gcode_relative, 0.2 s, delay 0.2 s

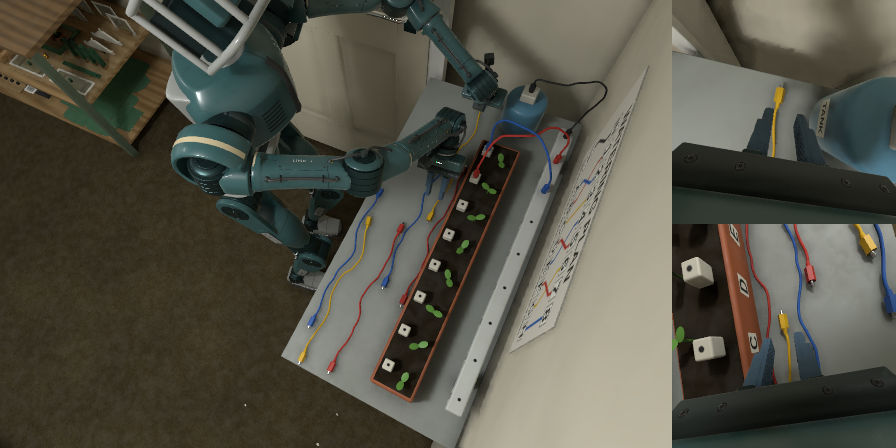R 504 -47 877, -5 -50 -86, -96 27 -10, 26. L 609 270 879, 14 48 -87, 96 -27 1, 26. Base. Camera 506 -619 2026, -20 35 -92, 97 21 -13

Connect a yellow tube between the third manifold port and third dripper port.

T1 G91 G1 X-0.7 Y-8.3 Z-13.8
T2 G91 G1 X0.1 Y8.2 Z-15.0
